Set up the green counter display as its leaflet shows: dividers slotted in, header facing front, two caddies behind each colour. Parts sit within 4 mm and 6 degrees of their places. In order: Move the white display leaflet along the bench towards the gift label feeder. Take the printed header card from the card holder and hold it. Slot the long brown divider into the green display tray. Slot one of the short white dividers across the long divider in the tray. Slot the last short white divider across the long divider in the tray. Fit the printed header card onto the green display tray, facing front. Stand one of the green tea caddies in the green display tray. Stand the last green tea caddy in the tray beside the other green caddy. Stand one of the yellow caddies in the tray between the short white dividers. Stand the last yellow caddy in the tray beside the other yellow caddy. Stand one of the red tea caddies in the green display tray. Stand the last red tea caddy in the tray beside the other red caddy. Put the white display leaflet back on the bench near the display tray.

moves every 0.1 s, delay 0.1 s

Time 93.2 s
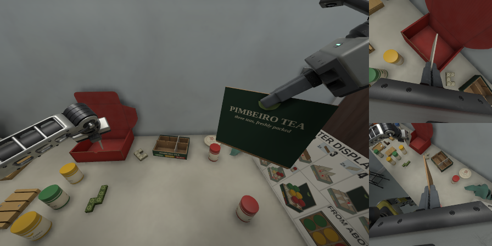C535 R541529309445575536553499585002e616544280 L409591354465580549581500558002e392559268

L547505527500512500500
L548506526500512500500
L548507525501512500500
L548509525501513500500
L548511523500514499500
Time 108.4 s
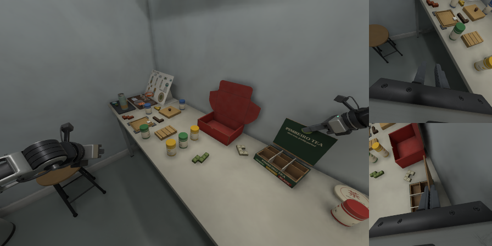C535 R637589363466575557586500551002e618558271 L409599338490571570599500514022e376555239

R500509500
R500507500
R500504500
R500502500
hold
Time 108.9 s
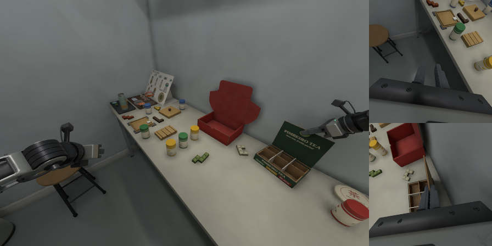C535 R637592363466575557586500551002e618559271 L409599338490571570599500514022e376555239

hold
hold
R500500501500500501500
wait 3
R500501500
R500503500
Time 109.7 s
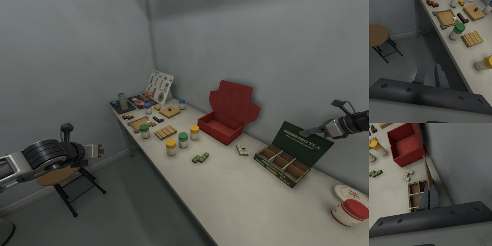C535 R637592363466575557586501551002e617559272 L409599338490571570599500514022e376555239

R500505500
R500506500
R500506500
R500505500
R500505500
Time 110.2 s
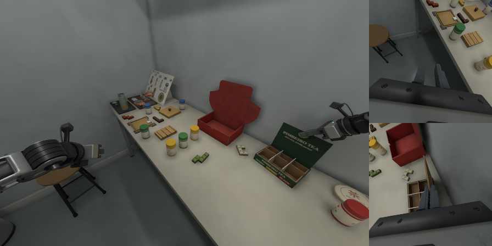C535 R637595363466575557586501551002e617559272 L409599338490571570599500514022e376555239

R500505500
R500505500
R500506500
R500506500
R500506500
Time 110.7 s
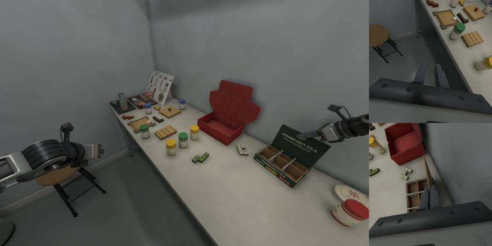C535 R637598363466575557586501551002e616561272 L409599338490571570599500514022e376555239

R500506500
R500506500
R500505500
R500505500
R500506499
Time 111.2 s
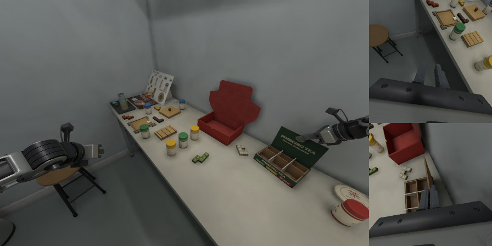C535 R637601363466575557586501551002e616561272 L409599338490571570599500514022e376555239

R500506499
R500504500
R500500500
hold
hold
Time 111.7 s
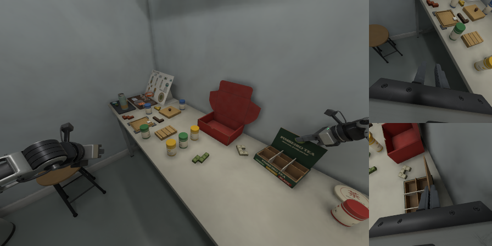C535 R637602363466575557586501551002e616562272 L409599338490571570599500514022e376555239

hold
hold
hold
R501500500500500500520
hold
hold
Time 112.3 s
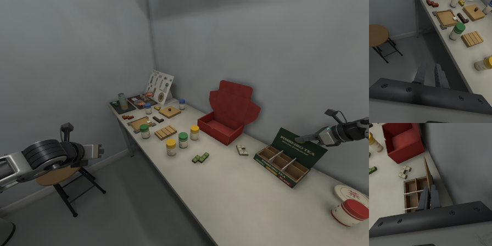C535 R638602363466575557586501551022e616562272 L409599338490571570599500514022e376555239

hold
R500497500
R500492499
R501484498
R500475499
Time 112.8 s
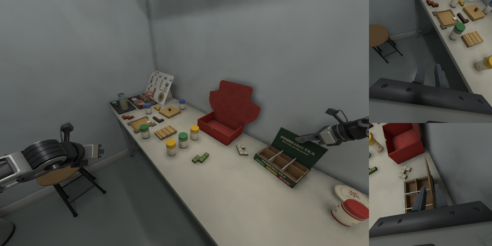C535 R638600363466575557586501551022e617561271 L409599338490571570599500514022e376555239

R493471504500499500500
R482473512499497500500
R471481518499497499540
R462491521499497499540
R456499520499497500538
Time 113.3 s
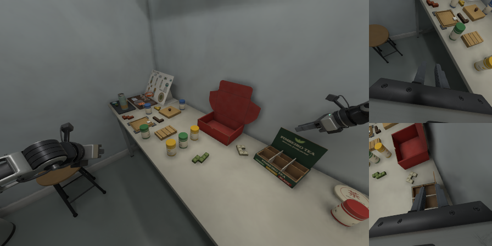C535 R630587367465575555585500553040e616558274 L409599338490571570599500514022e376555239

R454502520500498500500
R453505518
R452508516500498500500e487513510
R452509515499498500500e484513512
R452509515
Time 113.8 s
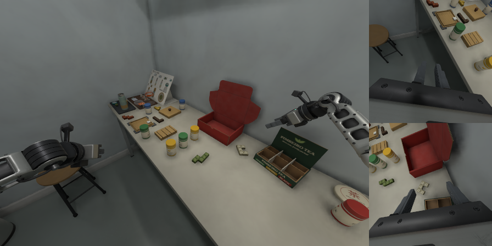C535 R605589377463576553582500557078e610563279 L409599338490571570599500514022e376555239

R453509514500498500500
R453510513
R452511511500499499500
R451511510500499499500
R451511510499498500500
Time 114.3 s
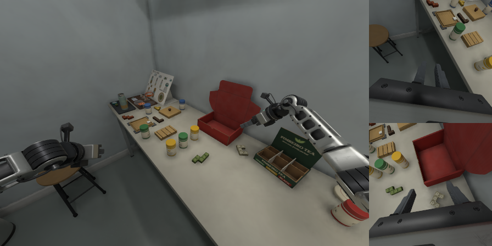C535 R578595384462577552581500559078e601568286 L409599338490571569599500514022e376555239

R452511509
R452511507500499500500e476510511
R451511506500498500500
R451512505
R451511503500499499500
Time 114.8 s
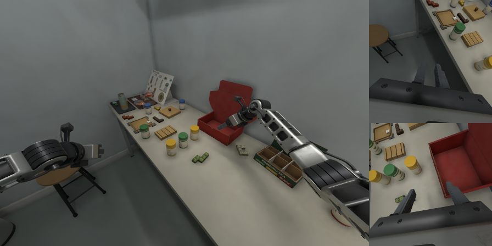C535 R551601389461578550579501561078e588573293 L409599338490571569599500514022e376555239

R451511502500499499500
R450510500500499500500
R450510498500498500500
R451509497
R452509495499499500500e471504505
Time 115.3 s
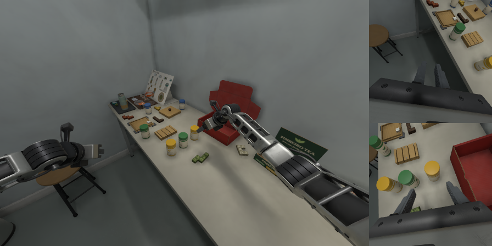C535 R520607389460578548577500563078e571575298 L409599338490571569599500514022e376555239

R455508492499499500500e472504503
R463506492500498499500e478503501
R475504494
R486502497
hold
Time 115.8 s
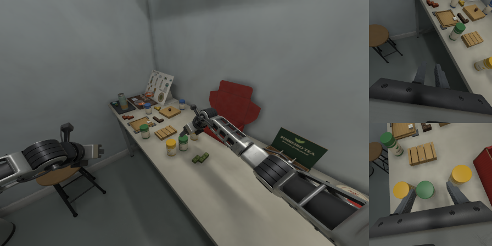C535 R501611385460579547576500565078e561577299 L409599338490571570599500514022e376555239

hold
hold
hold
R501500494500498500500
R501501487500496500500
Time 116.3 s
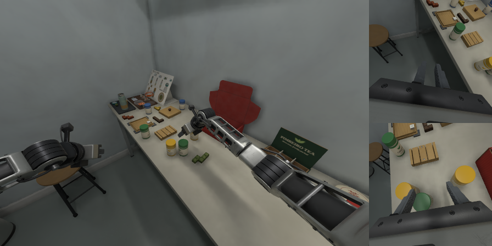C535 R500611385460579547576500565078e560577299 L409599338490571570599500514022e376555239

R502504480500493500500
R501506476500491500500
R498512478499491500500
R495517484499492500500
R493520494
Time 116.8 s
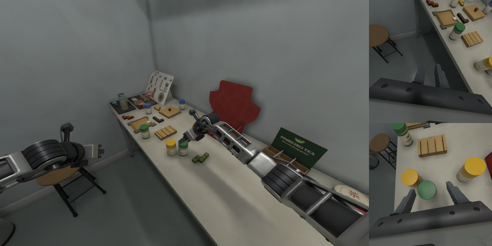C535 R500614375454579541567500574078e567581294 L409599338490571570599500514022e376555239

R493519501500498500500
R495513503
R497508502
hold
hold
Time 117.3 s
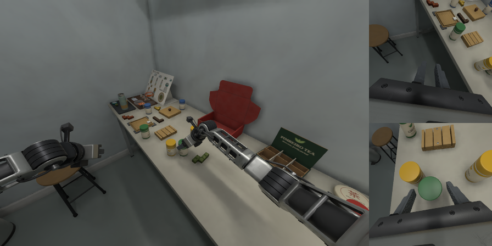C535 R497622374452579539563500577078e564583293 L409599338490571570599500514022e376555239

R500500500500500500473
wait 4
R500500500500500500495
hold
hold
R500494500
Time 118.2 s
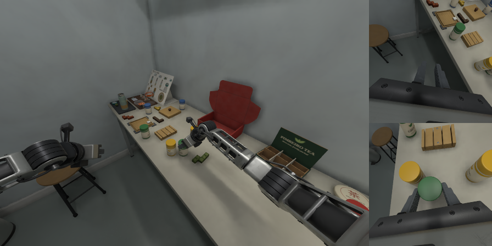C535 R497622374452579539563500577055e564583293 L409599338490571570599500514022e376555239

R500487500
R501476500
R501469500500502500500
R503469500500506500500
R507475501500509500500
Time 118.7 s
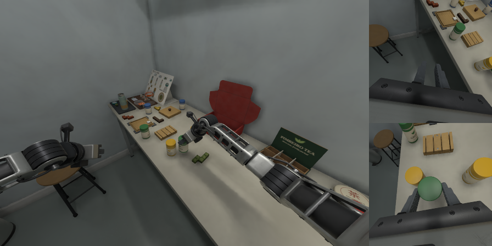C535 R497613374453579539564500577055e566581295 L409599338490571570599500514022e376555239

R514482500500513500500e505502497
R520488499500517500500
R527492498500518500500
R535492498500518500500
R541493497500518500500
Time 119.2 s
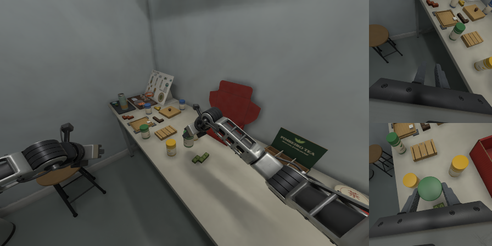C535 R507603374465579551582500557055e571582294 L409599338490571570599500514022e376555239

R546494496500518500500
R550495495500517500500
R552495494499517500500
R553495494500516500500
R554496494500516500500e524501484
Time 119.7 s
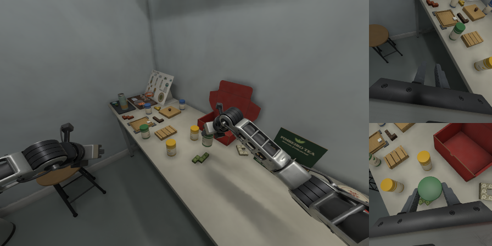C535 R536600371486579560597500523055e587583285 L409599338490571570599500514022e376555239

R554497494500515500500e522500484
R554496494500515500500
R554496493500515500500
R554497493500515499500
R554497493500515499500
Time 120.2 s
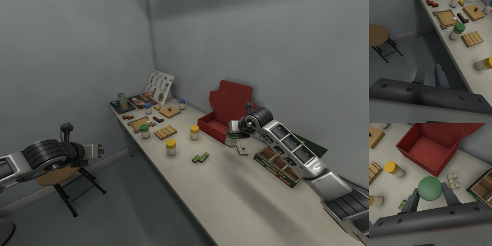C535 R566598368503579561600501494055e600581276 L409599338490571570599500514022e376555239

R554496493500515500500
R554496493500515500500
R553496493499516500500
R551496493499516500500e510494491
R547495493500515500500
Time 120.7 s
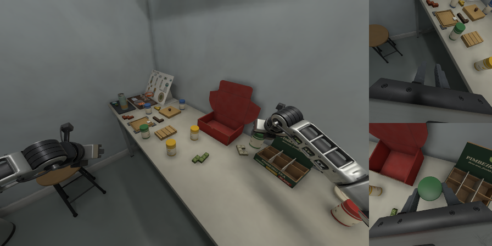C535 R593596365519579558595500468055e608577270 L409599338490571570599500514022e376555239

R535497494500511499500
R522497497500507499500
R510499499500504500500
hold
hold
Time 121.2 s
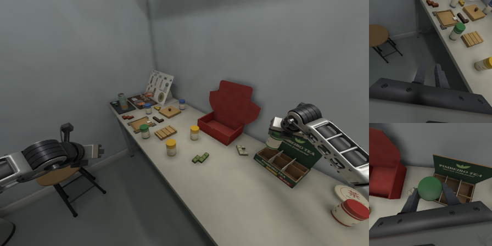C535 R609594362530579553587500451055e611575267 L409599338490571570599500514022e376555239

R505500502
R511500506
R519501511
R524503514
R523509513
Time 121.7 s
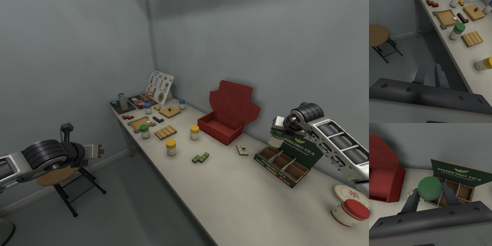C535 R616595366529579553587500451055e611573269 L409599338490571570599500514022e376555239

R518516510
R510521506
R504523502
R501521500
R500516500
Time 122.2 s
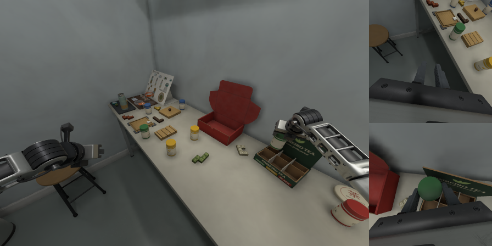C535 R622604370530579553587500451055e610574270 L409599338490571570599500514022e376555239

R500509500
R500505500
hold
hold
hold
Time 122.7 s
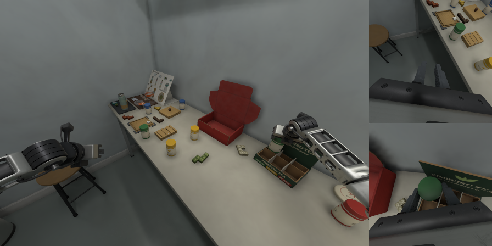C535 R622609370530579553587500451055e609576269 L409599338490571570599500514022e376555239

R500503500
R500508500
R500515500
R500520500
R499521500
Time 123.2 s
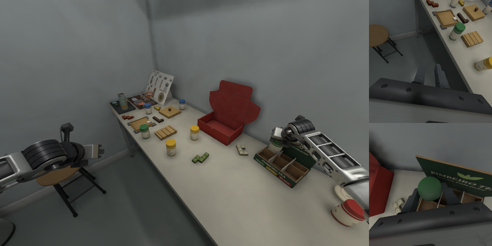C535 R623614370530579553587500451055e608577269 L409599338490571570599500514022e376555239

R499518500
R500512500
R500507499500500499510
R500503500500500499505
hold
